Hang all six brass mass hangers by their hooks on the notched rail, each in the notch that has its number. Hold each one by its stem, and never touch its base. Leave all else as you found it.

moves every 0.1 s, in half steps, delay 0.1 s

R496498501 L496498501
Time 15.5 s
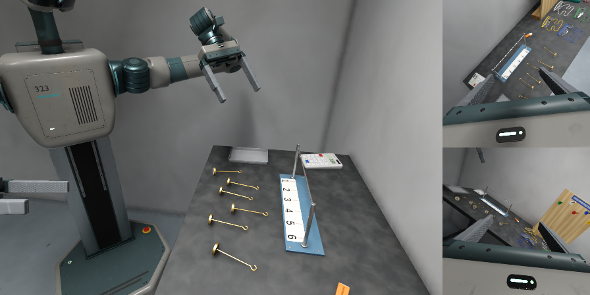C529 R418579347599507509511460409128e321646374 L517557440545573449420508441128e511546546

R496494501 L496494501
R496486501e500486500 L496484501e501488497
R498472501e501472502 L498470501e501474497
R498456501e501456502 L497456499e500456500
R496442501e501446497 L496442501e502448495
R496430501e505438490 L496430501e508448486
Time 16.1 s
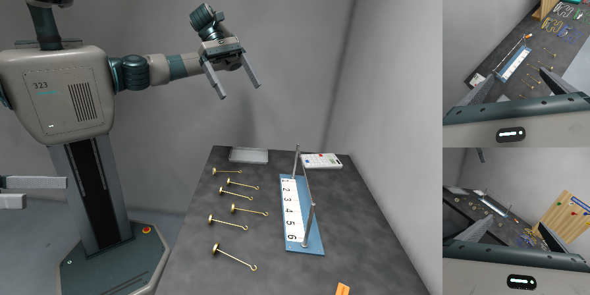C529 R418575347599507509511460409128e321643374 L517553440545573449420508441128e512543546

R496432500e503438490 L496430501e508448486
R497438499e502442495 L496436500e505448492
R498442501e502444499 L496442500e502446495
R496442501e503444501 L496442501e501446497
R496442501e503446501 L496442501e501446497
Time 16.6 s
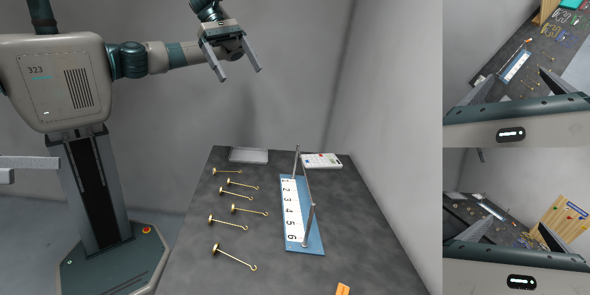C529 R418563347599507509511460409128e322630372 L517541440545573449420508441128e512532544

R496444501e500446500 L496442501e501446497
R498444501e500446500 L498444501e501446497
R498444501e500446500 L497442499e501446497
R496444501e501446502 L497442499e502446499
R496444501e501446502 L496442501e500444500
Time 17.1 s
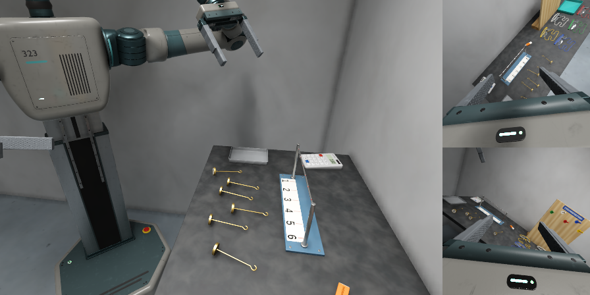C529 R418551347599507509511460409128e322619372 L517529440545573449420508441128e512521544

R496444501e501446502 L496444501e500446500
R496448501e500448504 L496450501e497444503
R496458500e498454511 L496460501e493444511
Re497470510 L496474501e495460508
hold
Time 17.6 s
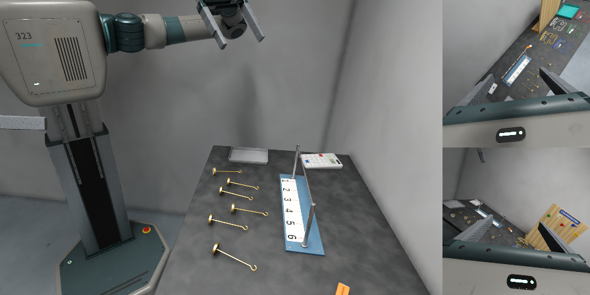C529 R418540347599507509511460409128e322608373 L517519440545573449420508441128e512509545

R498496501
R498496501
hold
hold
hold
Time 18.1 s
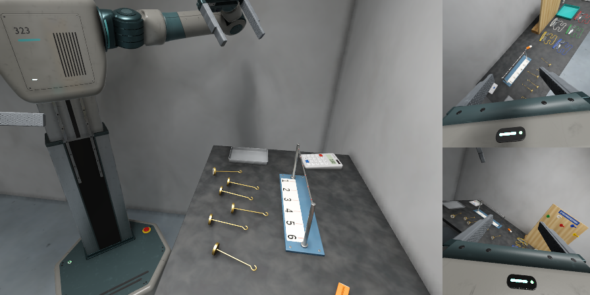C529 R418539347599507509511460409128e321606374 L517517440545573449420508441128e511506546

L497528503503488507460
L500562506505476518460
L502590506507468525460
L503600507509464529460
L497606510509462529460
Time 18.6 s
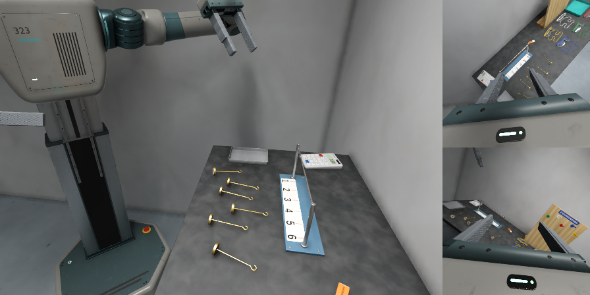C529 R418539347599507509511460409128e321606374 L518528441544579457427502431059e512507545

L492608512509462529462
L484610515509462529500
L480612516511462528500
L477612519511462528500
L477612519509464529500
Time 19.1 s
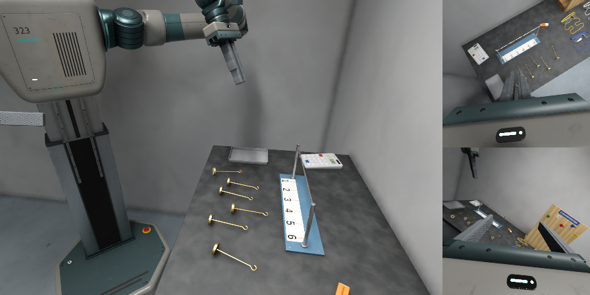C529 R418539347599507509511460409128e321606374 L516551443535589473449494414009e514511541

L480610516508464527500
L482608515509462529500
L486606514509462529500
L488608513508464527500
L488614513507468525500
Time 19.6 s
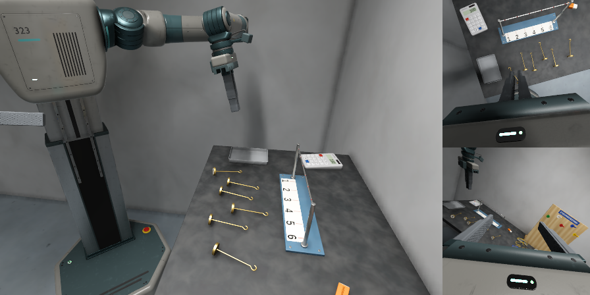C529 R418539347599507509511460409128e321606374 L513574446521597486475492403009e516515539

L488622513506472521500
L488628513505474519500
L490632512507474519500
L489632511507472519500e507538478
L490632508506472521500e505544474
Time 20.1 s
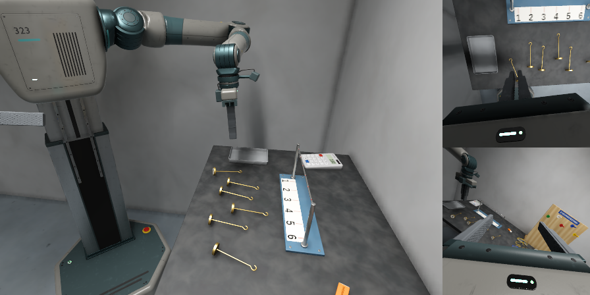C529 R418539347599507509511460409128e321606374 L512600449508600494496495400009e516521537

L492630507506470521500
L492624507506470521500
L494590507504478516500
hold
hold
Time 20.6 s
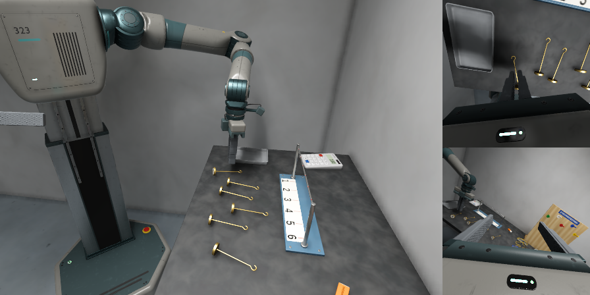C529 R418539347599507509511460409128e321606374 L511625450494600499516500401009e517531532

hold
hold
L497498499
L496510500
L494532500502498499500
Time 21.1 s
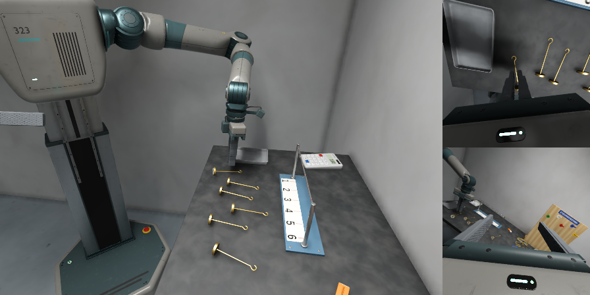C529 R418539347599507509511460409128e321606374 L510626450493600499517500401009e517532532

L492548501
L494548502
L495536508500500500500
L494518517
L491506527
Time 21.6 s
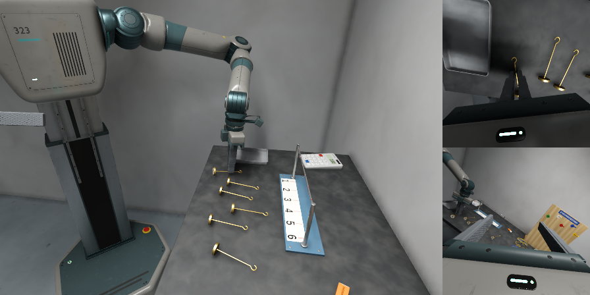C529 R418539347599507509511460409128e321606374 L510634450493600499518501402009e517536530

L491500533
L492498531
hold
hold
hold
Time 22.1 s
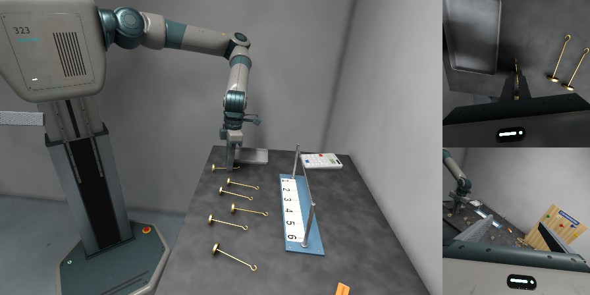C529 R418539347599507509511460409128e321606374 L509635456493600499517500402009e516533534

hold
hold
hold
L496496501
hold
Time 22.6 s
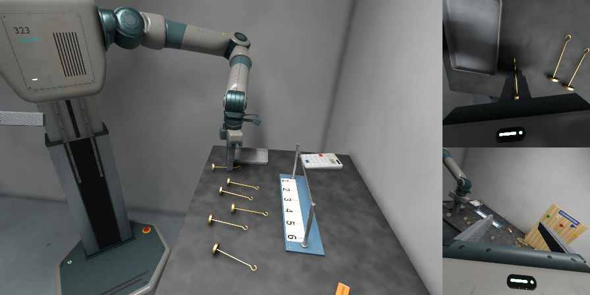C529 R418539347599507509511460409128e321606374 L508635456493600499517500402009e516532534

L496496501
hold
hold
L496496501500500500491
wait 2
L498498501
L499482498499500492500
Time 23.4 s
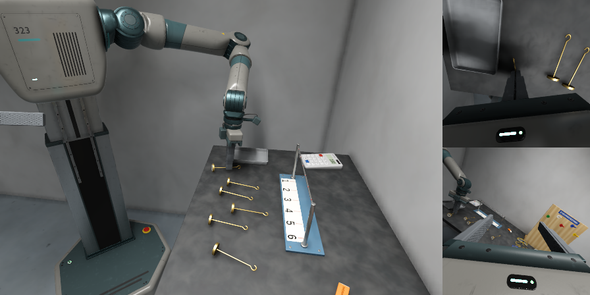C529 R418539347599507509511460409128e321606374 L508634456493600499517500402002e516532534

L504456494500504477500
L510432486499506464500
L514422475498508456500
L519424465499508451500
L525432454499508451500
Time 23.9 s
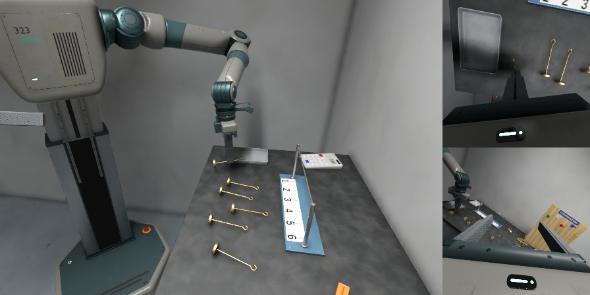C529 R418539347599507509511460409128e321606374 L510624453513599499514497401002e516531534

L532440443499508451500
L537446435499508451500
L541452429499508451500
L544458424498510449500
L546464418498510449500
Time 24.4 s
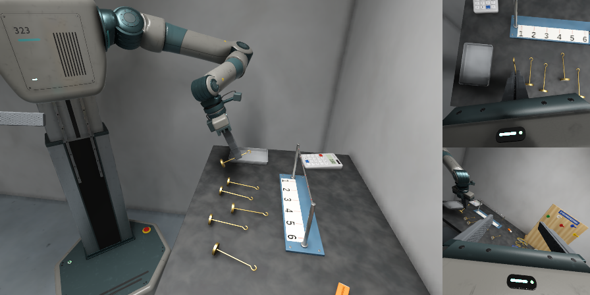C529 R418539347599507509511460409128e321606374 L518613441545589496506493400002e518540524

L549470415498508449500
L553474414498508449500
L555480413501508451500
L557484412499510451500
L559488413498510449500e490538423
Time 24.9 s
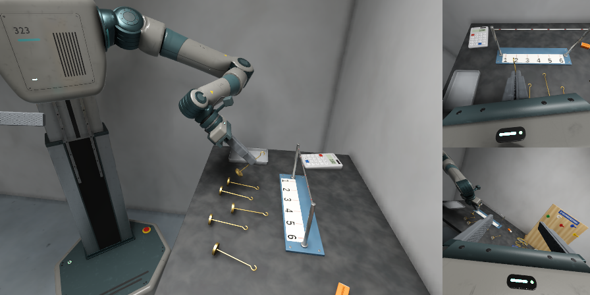C529 R418539347599507509511460409128e321606374 L529608424572569492497492400002e517553507

L560492415498510449500
L561494419498510449500
L559498424499510451500
L559500431499510451500
L559504437501512451500
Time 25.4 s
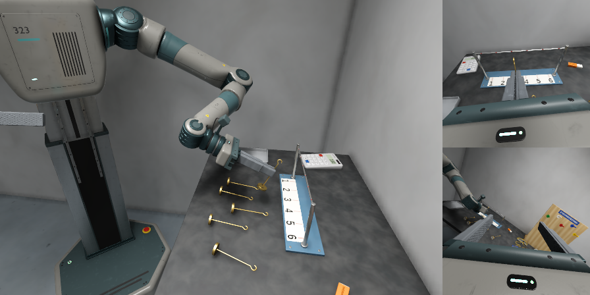C529 R418539347599507509511460409128e321606374 L542607407591540487489493401002e515561492

L559506446501512451500
L558506456501512451500
L556506466499510451500
L543506479500510460500
L526504490
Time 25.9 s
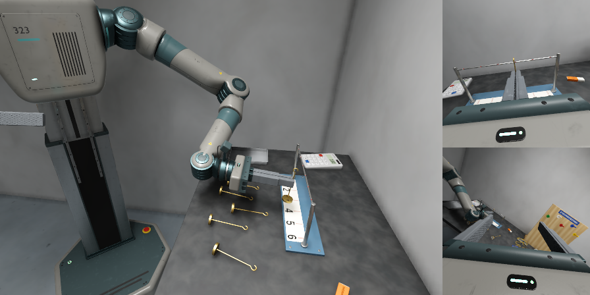C529 R418539347599507509511460409128e321606374 L554608396598506481481498402002e512567483

hold
hold
hold
hold
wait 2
L509500501499500498500
